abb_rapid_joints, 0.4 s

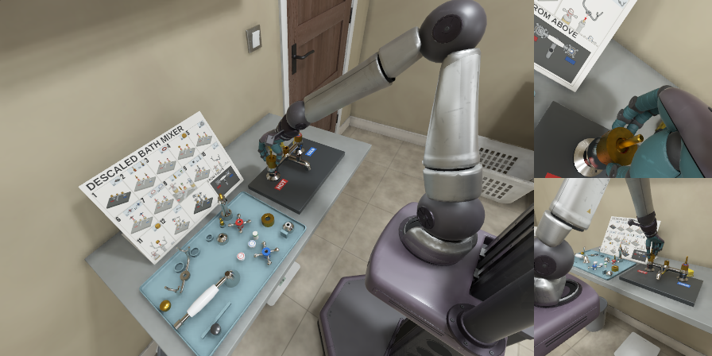R joints 39 31 44 107 -59 21 47, 580 -19 927, -1 0 -100, 100 -3 -1, 33, tips 12 22 124, 25 70 125, 6 71 125, -10 41 57, -22 41 52. Torso joints 632. Base. Camera 120 470 1504, 50 -50 -71, -76 -65 -9
MoveAbsJ [38.8,31.1,43.5,106.8,-59.3,20.8,46.5], vmax, fine, tool0;
g_MoveTo 33.1;
Set_thumb [11.9,22.4,123.7];
Set_index [24.7,69.8,125.3];
Set_middle [6.1,71.2,124.7];
Set_ring [-9.7,41.2,57.3];
Set_little [-21.6,41.1,52.0];
Set_torso [631.9];
Set_base [0.0,0.0,0.0];

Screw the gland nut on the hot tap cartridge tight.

MoveAbsJ [9.6,31.3,23.4,99.0,-62.4,52.3,104.4], vmax, fine, tool0;
g_MoveTo 18.4;
Set_thumb [19.2,49.0,115.8];
Set_index [22.0,55.8,121.3];
Set_middle [6.1,58.0,120.3];
Set_ring [-10.5,41.9,56.7];
Set_little [-21.5,41.8,51.4];
Set_base [-0.1,0.0,0.0];
